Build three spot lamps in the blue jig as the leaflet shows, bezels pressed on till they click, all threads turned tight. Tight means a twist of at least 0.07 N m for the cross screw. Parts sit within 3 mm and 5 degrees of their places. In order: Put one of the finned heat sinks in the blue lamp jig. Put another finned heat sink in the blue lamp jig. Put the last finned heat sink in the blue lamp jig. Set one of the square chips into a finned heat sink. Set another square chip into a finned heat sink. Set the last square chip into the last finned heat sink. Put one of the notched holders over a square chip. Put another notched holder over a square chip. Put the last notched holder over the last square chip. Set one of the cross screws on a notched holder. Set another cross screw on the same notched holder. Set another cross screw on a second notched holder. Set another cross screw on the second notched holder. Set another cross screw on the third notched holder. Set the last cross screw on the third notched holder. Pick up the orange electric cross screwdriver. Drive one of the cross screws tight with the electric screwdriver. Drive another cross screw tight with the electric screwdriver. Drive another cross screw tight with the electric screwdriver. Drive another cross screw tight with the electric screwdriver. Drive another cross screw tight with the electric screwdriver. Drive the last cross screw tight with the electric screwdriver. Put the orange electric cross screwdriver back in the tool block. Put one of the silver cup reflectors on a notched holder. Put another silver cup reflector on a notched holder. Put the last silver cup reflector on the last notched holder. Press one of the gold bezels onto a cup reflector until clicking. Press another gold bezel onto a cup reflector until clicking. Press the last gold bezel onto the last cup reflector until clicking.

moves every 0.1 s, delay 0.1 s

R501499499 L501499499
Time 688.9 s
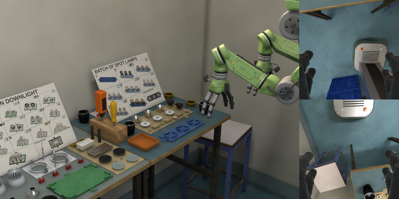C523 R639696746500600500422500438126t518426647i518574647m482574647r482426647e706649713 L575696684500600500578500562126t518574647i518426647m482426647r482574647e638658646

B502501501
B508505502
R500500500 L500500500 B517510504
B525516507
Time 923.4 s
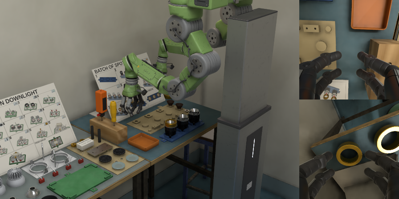C523 R513735856482598491546500411058t519463646i518537647m482537646r482463646e565652800 L479719728500600500433500426028t518522647i518478646m482478646r482522647e534666675

R500515499
R501508498
R502503497
Re501511498
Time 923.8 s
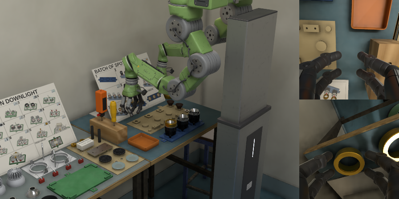C523 R513742856482598491546500411058t519463646i518537647m482537646r482463646e564654801 L478719728500600500433500426028t518522647i518478646m482478646r482522647e534666675

hold
hold
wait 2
Rt500504501i500496500m500496501r500504501
Rt500510501i500490500m500490501r500510501
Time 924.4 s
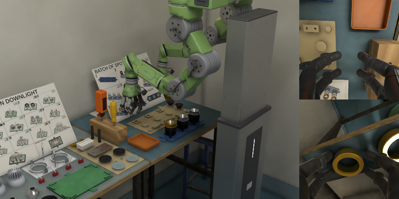C523 R513742855482598491546500411058t519463646i518537647m482537646r482463646e565655801 L479719728500600500433500426028t518522647i518478646m482478646r482522647e534666675

Rt500512500i500488500m500488500r500512500
Rt500505500i500495500m500495500r500505500
Rt500507498i500489497m500489497r500511497
Rt500515495i500478493m500477493r500522493
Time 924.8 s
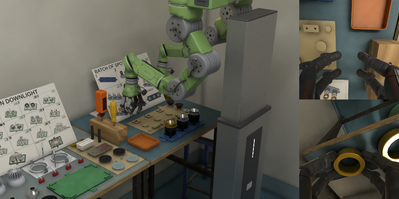C523 R513742855482598491546500411043t519471647i518530647m482531647r482470647e565655801 L479719728500600500433500426028t518522647i518478646m482478646r482522647e534666675

Rt500521493i500470489m500469489r500530489
hold
R501497499i500472490
R502492499m500472490
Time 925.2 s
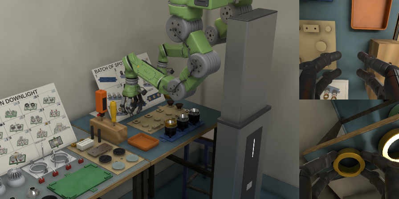C523 R513742855482598491546500411040t519472646i518528646m482528646r482472646e565655801 L479719728500600500433500426028t518522647i518478646m482478646r482522647e534666675

R503484498
R505475498500499500500
R507468497
R508463496500499500500
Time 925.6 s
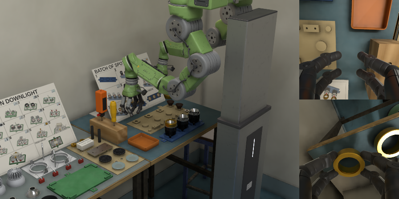C523 R514736855482598491547500412039t519472646i518528646m482528646r482472646e567657798 L479719728500600500433500426028t518522647i518478646m482478646r482522647e534666675

R511461493
R515462488499499500500
R519467481
R523475472499501499500
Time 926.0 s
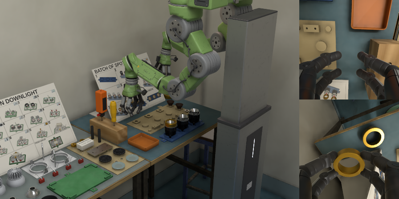C523 R518720852482598491548501412039t519472646i518528646m482528646r482472646e572660792 L479719728500600500433500426028t518522647i518478646m482478646r482522647e534666675

R526487464499503499500
R528501458499504499500
R526514456499505500500
R522526458499506500500
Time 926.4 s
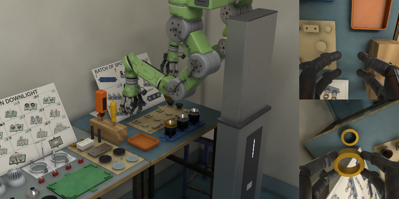C523 R529714838481598493544502410039t519472646i518528646m482528646r482472646e581666778 L479719728500600500433500426028t518522647i518478646m482478646r482522647e533666675

R516532467498506499500
R507530482498505499500
R500522492499505500500
R496508492500505500500
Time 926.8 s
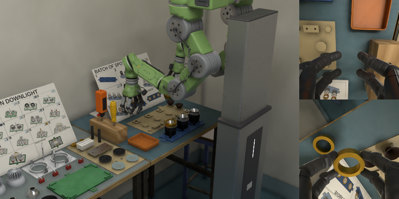C523 R535726824481598493536500407039t519472646i518528646m482528646r482472646e589674765 L479719728500600500433500426028t518522647i518478646m482478646r482522647e533666675

R496495482500506500500
R501488465500507500500
R506486452500506500500
R511486445500506500500
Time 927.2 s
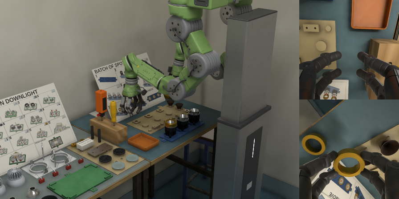C523 R534726816481598495527500404039t519472646i518528646m482528646r482472646e592675758 L478719728500600500433500426028t518522647i518478646m482478646r482522647e533666675

R515488442500506500500
R518490441499506500500
R519492443499506500500
R521494445499505500500
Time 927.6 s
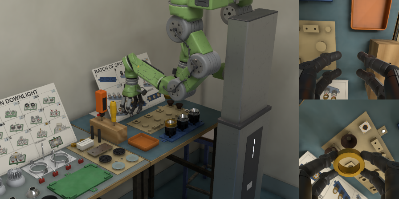C523 R539720791480598498518501402039t519472646i518528646m482528646r482472646e606675742 L479719728500600500433500426028t518522647i518478646m482478646r482522647e533666675

R522496449499504500500
R521498454498503500500
R520499459498503500500
R520500464499503500500
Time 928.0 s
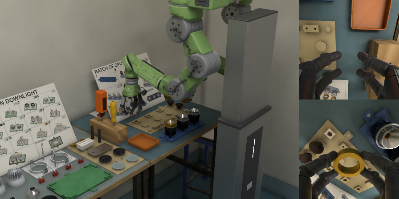C523 R547718769480598499511501401039t519472646i518528646m482528646r482472646e626672733 L479719728500600500433500426028t518522647i518478646m482478646r482522647e533666675

R519502469e535494510 Le500499500
R518502473499501500500
R515502477499502500500
R510501484
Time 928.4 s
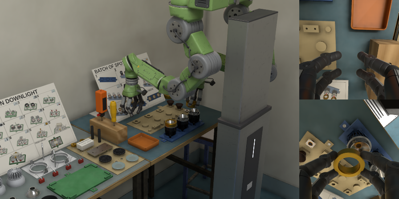C523 R555719755480598499508501400039t519472646i518528646m482528646r482472646e642668737 L479719728500600500433500426028t518522647i518478646m482478646r482522647e533666675

R506501491
hold
hold
Ri501472490m501472490r501529490
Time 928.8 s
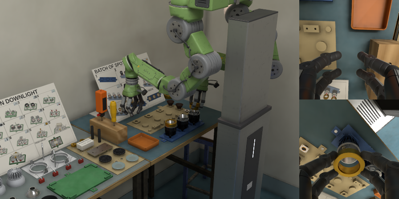C523 R558719750480598499506500400039t519472646i518528646m482528646r482472646e647666742 L479719728500600500433500426028t518522647i518478646m482478646r482522647e533666675

Ri501472490m501472490r501529490
Ri501472490m501472490r501529490
Ri501472490m501472490r501528490
Ri501472490m501472490r501528490
Ri501472490m501472490r501529490
R500501499i501472490m502472490r501529490
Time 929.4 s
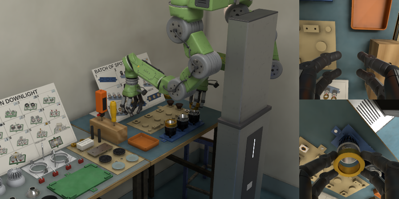C523 R558719750480598499506500400039t519472646i518528646m482528646r482472646e646666742 L479719728500600500433500426028t518522647i518478646m482478646r482522647e533666675

Ri502472490m502472490r502529490
R500500500i502472490m502472490r502528490
Ri502472490m502472490r502528490
Ri502472490m502472490r502528490
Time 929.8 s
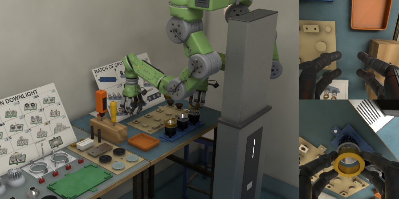C523 R558719750480598499506500400039t519472646i518528646m482528646r482472646e646666742 L479719728500600500433500426028t518522647i518478646m482478646r482522647e533666675

Ri502472490m502472490r502529490
R500501499i502472490m502472490r502529490
R499503500501500499500i502472490m502472490r502528490
R499504500501500498500i502472490m502472490r502528490
R499504500500500498500i502472490m502472490r502528490
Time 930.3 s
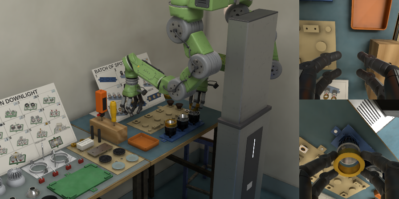C523 R558720750481598499506501400039t519472646i518528646m482528646r482472646e646667742 L479719728500600500433500426028t518522647i518478646m482478646r482522647e533666675

Ri502472490m502472490r502528490
Ri502472490m502472490r502528490
Ri502472490m502472490r502528490
Rt499519494i502472490m502472490r502528490
Ri502472490m502472490r502528490
Ri502472490m502472490r502528490
Ri502472490m502472490r502528490
Ri502472490m502472490r502528490
R500501500i502472490m502472490r502528490
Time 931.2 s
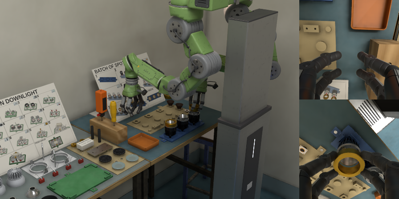C523 R558721750482598499506500400039t519472646i518528646m482528646r482472646e645667742 L479719728500600500433500426028t518522647i518478646m482478646r482522647e533666675

R500503500i502472490m502472490r502528490
R501504500i502472490m502472490r502528490
R500507500i502472490m502472490r502528490
R499510500i502472490m502472490r502528490
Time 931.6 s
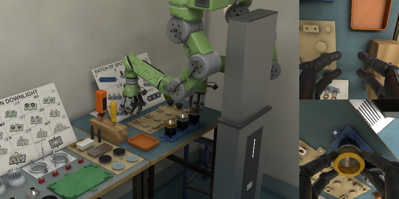C523 R558723751483598499506500400039t519472646i518528646m482528646r482472646e645667742 L479719728500600500433500426028t518522647i518478646m482478646r482522647e533666675

R500512499i502472490m502472490r502528490
R500512499i502472490m502472490r502528490
R500510500i502472490m502472490r502528490
R501511500t499519493i502473490m502473490r502528490
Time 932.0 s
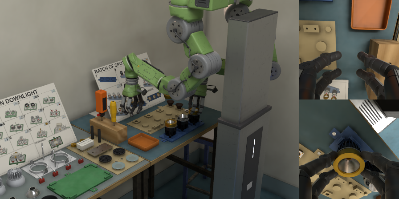C523 R558727750482598499506500400039t519472646i518528646m482528646r482472646e645668742 L479719728500600500433500426028t518522647i518478646m482478646r482522647e533666675

R501511500
hold
hold
R501507500t499516495i500477493m500476493r500525492
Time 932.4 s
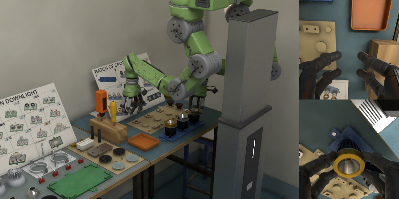C523 R558727751482598500506501400039t519472645i518527645m482528645r482471646e645668742 L479719728500600500433500426028t518522647i518478646m482478646r482522647e533666675

R501504500t500507499i500490498m500490498r500511498
R500502500t500499500i500500501m500500501r500500501
R500500500t500499500i500501500m500501500r500499500
R500496500t500498500i500501500m500501500r500499500
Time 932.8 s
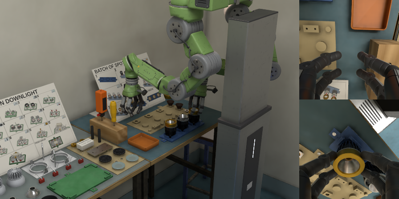C523 R558727751482598499506500400042t519471646i518529646m482529646r482470646e645668742 L479719728500600500433500426028t518522647i518478646m482478646r482522647e533666675

R500490500t500498500i500501500m500501500r500499500
R499482501t500496500i500504500m500504500r500496500
R498478503500499500500t499494500i500507500m500506500r500494500
R489480513500497499500r500495500
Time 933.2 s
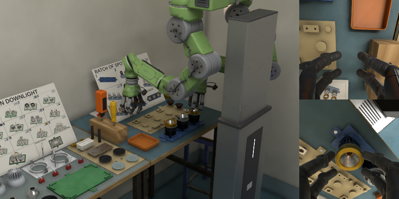C523 R557721751482598499507500400048t519467646i518531646m482532646r482467646e645668742 L479719728500600500433500426028t518522647i518478646m482478646r482522647e533666675

R480484525500494498500t499497501i500504501m500504500
R472487536501492497500
R468490543501491497500
R470490549501490497500e439511510 Le500499500
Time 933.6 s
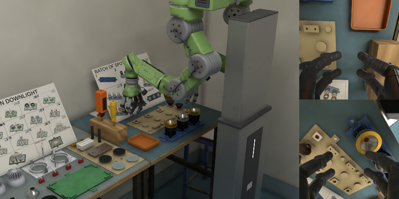C523 R548715763485599498516500401058t518463647i518537646m482536646r482464646e630671736 L479719728500600500433500426028t518522647i518478646m482478646r482522647e533666675

R474489552501490497500
R479489553502490497500
R484489554502489497500
R488489555502489497500
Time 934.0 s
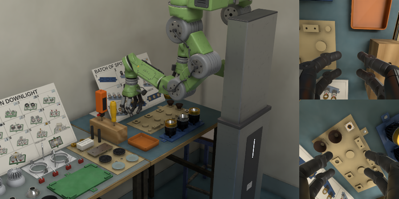C523 R538711787490599496531499405058t518463647i518537647m482536646r482464646e605673744 L478719728500600500433500426028t518522647i518478646m482478646r482522647e533666675

R490489555502490497500
R490490555503490498500
R490492555503490498500
R491498553503490497500
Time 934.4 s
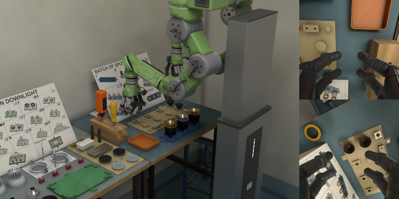C523 R534706811495600496545499411058t518463647i518537647m482536646r482464646e589667758 L478719728500600500433500426028t518522647i518478646m482478646r482522647e533666675

R492505551503490498500
R492516546503491499500
R493526539503492499500
R495535528503494499500
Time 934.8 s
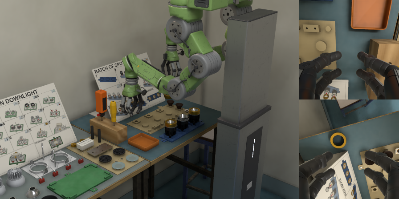C523 R531711834499600497557498418058t518463647i518537647m482536646r482464646e579663774 L478719728500600500433500426028t518522647i518478646m482478646r482522647e534666675

R496540518503496500500
R498541508
R499537502
R500526499
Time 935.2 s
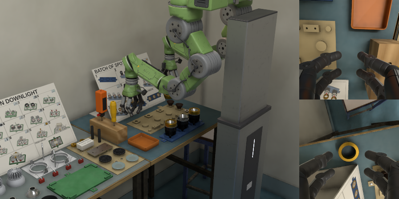C523 R530727841501600499561499421058t518463647i518537647m482537646r482464646e576666780 L479719728500600500433500426028t518522647i518478646m482478646r482522647e534666675

R499515498
R499507497
hold
hold
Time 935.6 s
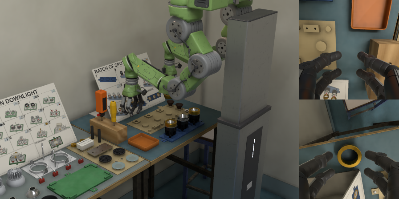C523 R530733841500600500561500421058t518463647i518537647m482537646r482464646e576668780 L479719728500600500433500426028t518522647i518478646m482478646r482522647e534666675

hold
R501505499
R501511499
R500516499
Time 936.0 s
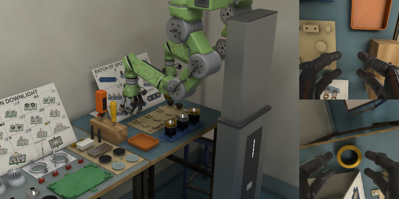C523 R530735841500600500561500421058t518463647i518537647m482537646r482464646e576669779 L479719728500600500433500426028t518522647i518478646m482478646r482522647e534666675

R500519499
R501516499
R501509499
R500503499
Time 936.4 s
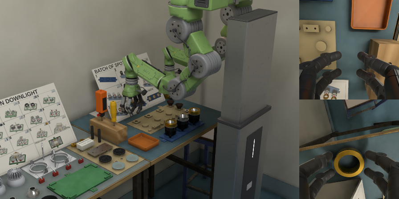C523 R530742841500600500561500421058t518463647i518537647m482537646r482464646e576670780 L478719728500600500433500426028t518522647i518478646m482478646r482522647e534666675

hold
hold
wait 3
R501499500
hold
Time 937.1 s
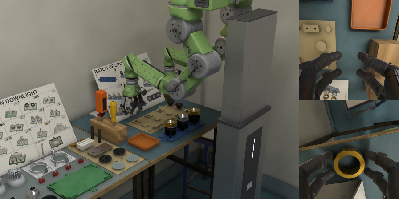C523 R529742841500600500561500421058t518463647i518537647m482537646r482464646e576670780 L479719728500600500433500426028t518522647i518478646m482478646r482522647e534666675

R501499499
hold
R501499499
Rt500503500i500497500m500498500r500503500
Rt500509500i500492500m500492500r500508500
Rt500512500i500488500m500488500r500512500
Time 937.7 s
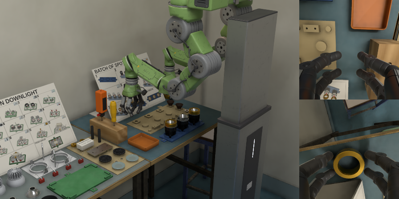C523 R530742841500600500561500421055t518465647i518536647m482536646r482465646e576670780 L479719728500600500433500426028t518522647i518478646m482478646r482522647e534666675

Rt500511500i500489500m500488500r500511500
Rt500505499i500493499m500493499r500507499
Rt500512495i500481494m500481494r500518494
Rt500520492i500471489m500471489r500528489
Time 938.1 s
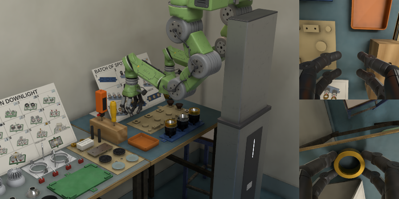C523 R530742841500600500561500421043t518471647i518530647m482531647r482471647e576670780 L479719728500600500433500426028t518522647i518478646m482478646r482522647e534666675

Ri500471489m500471489r500529489
R500498499
R501493499
R502487496
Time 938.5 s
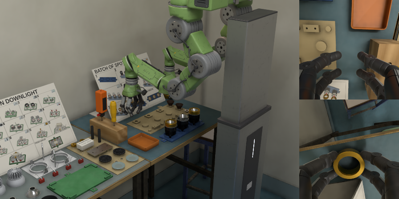C523 R530742841500600500561500421038t519473646i518528646m482529646r482471646e576670780 L479719728500600500433500426028t518522647i518478646m482478646r482522647e534666675

R508481484500502500500
R514477470500505499500
R520480457500507499500
R523485447499509500500
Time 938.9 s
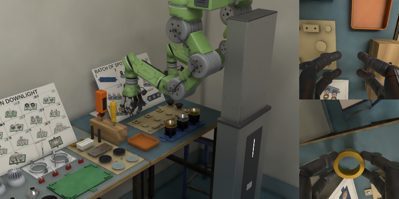C523 R533733832500600501557501418039t519473646i518528646m482529646r482472646e580672773 L478719728500600500433500426028t518522647i518478646m482478646r482522647e534666675

R522488441499509500500
R518488440499510499500
R513488439499510499500
R509489439499510499500
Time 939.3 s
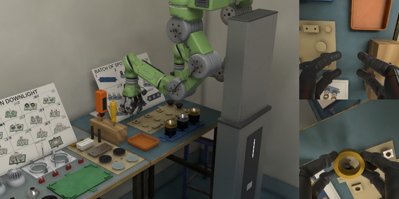C523 R541728807500600501545501411039t519473646i518528646m482529646r482472646e594675754 L479719728500600500433500426028t518522647i518478646m482478646r482522647e533666675

R506489437498510500500
R503488437498510500500
R502489437498510500500
R501489437499509500500
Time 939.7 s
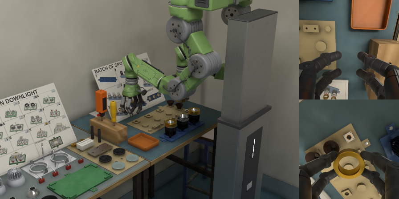C523 R543723780500600501531501405039t519473646i518528646m482529646r482472646e607675743 L478719728500600500433500426028t518522647i518478646m482478646r482522647e533666675

R501488437499509500500
R501489437498510499500
R501490439498510499500
R501491441498509500500
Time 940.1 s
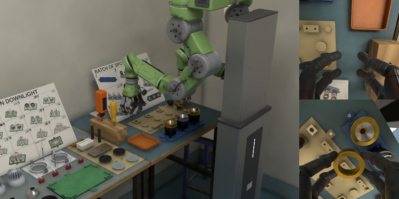C523 R542718753500600501517501401039t519473646i518528646m482529646r482472646e616674745 L479719728500600500433500426028t518522647i518478646m482478646r482522647e533666675

R501499450498508500500
R501507463498506500500
R501510479
R500509492499501500500
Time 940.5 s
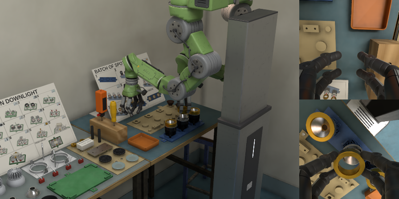C523 R542718734500600501507501400039t519473646i518528646m482529646r482472646e614676751 L479719728500600500433500426028t518522647i518478646m482478646r482522647e533666675

R500505498
R501502499i501473490m501472490r501528489
Rt499517495i501473490m501472490r501528489
Ri501473490m501472490r501528490
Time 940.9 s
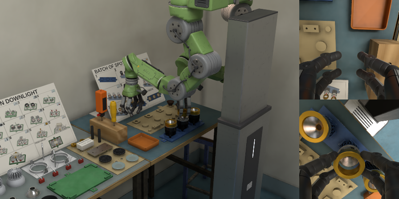C523 R542720733500600500506500400039t519473646i518528646m482529646r482472646e614677751 L479719728500600500433500426028t518522647i518478646m482478646r482522647e533666675

Ri501473490m501472490r501528490
Ri501473490m501472490r501528489
Ri502473490m502472490r502528489
R500501500i502473490m502472490r502528489
R501502500500500501500i502473490m502472490r502528489
R501503499i502473490m502472490r502528489
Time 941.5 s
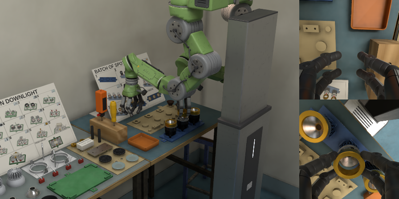C523 R542721733500600500506500400039t519473646i518528646m482529646r482472646e614677751 L479719728500600500433500426028t518522647i518478646m482478646r482522647e533666675

R501503499i502473490m502472490r502528489
Ri502473490m502472490r502528490
Ri502473490m502472490r502528490
Ri502473490m502472490r502528490
Ri502473490m502472490r502528490
Ri502473490m502472490r502528490
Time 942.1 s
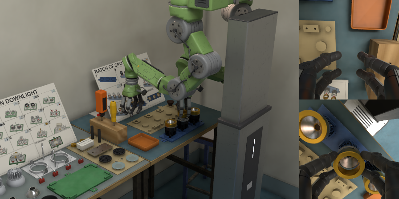C523 R542722733499600500506500400039t519473646i518528646m482529646r482472646e615678751 L479719728500600500433500426028t518522647i518478646m482478646r482522647e533666675

Ri502473490m502472490r502528490
Ri502473490m502472490r502528490
R501501500i502473490m502472490r502528490
Ri502473490m502472490r502528490
R500502500i502473490m502472490r502528490
R500504500i502473490m502472490r502528490
R500508500i502473490m502472490r502528490
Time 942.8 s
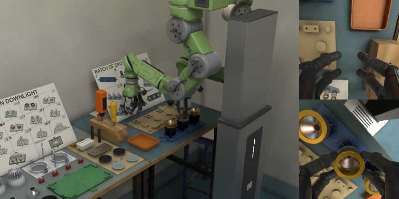C523 R542722733499600500506500400039t519473646i518528646m482529646r482472646e615678751 L479719728500600500433500426028t518522647i518478646m482478646r482522647e533666675

R500510500i502473490m502472490r502528490
R500512500i502473490m502472490r502528490
R501512499i503473490m503472490r503528490
R501510499i503473490m503472490r503528490
